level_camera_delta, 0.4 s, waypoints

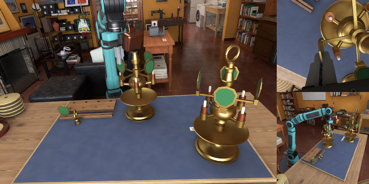R -93 237 724, 0 100 -1, 73 0 68, 2. Base. Camera 1405, -4 47 88, 100 8 0

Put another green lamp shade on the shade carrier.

R500510499500500500498 B500500500
